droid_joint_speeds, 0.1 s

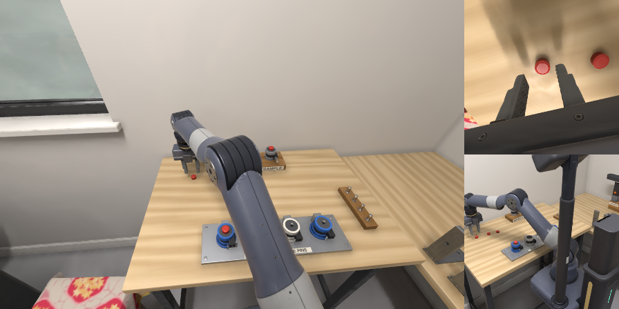R joints -25 55 41 0 84 25, 616 261 47, 0 0 -100, 0 -100 0, 38. Torso joints 366. Base. Camera 27 147 583, 78 -7 -62, -9 -100 0

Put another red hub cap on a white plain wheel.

[0.01, 0.03, 0.18, 0.00, -0.21, -0.01, 0.66, -0.001, 0.000, 0.000, 0.00]
